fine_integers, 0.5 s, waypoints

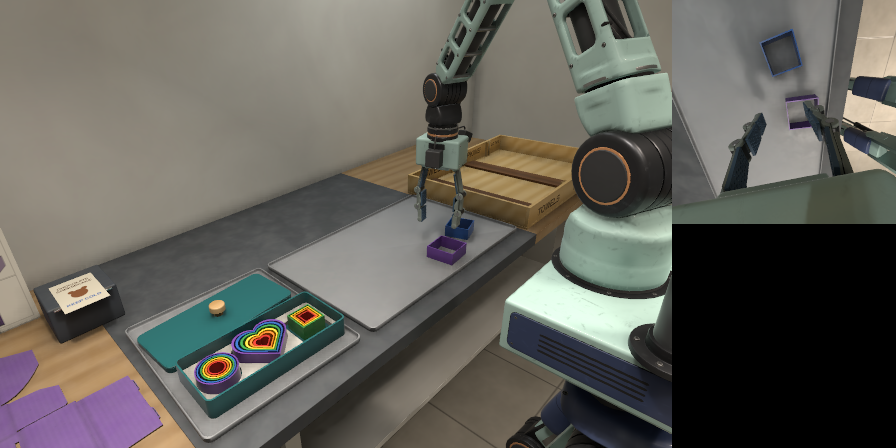R 419 -152 86, -1 1 -100, -98 -22 1, 68. Base. Camera -110 632 535, 67 -60 -44, -68 -73 -6
41915,-15192,8643,-24546,19593,192,6794,0,0,0

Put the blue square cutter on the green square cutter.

42002,-24538,7206,-25237,18762,112,6794,1,-1,0
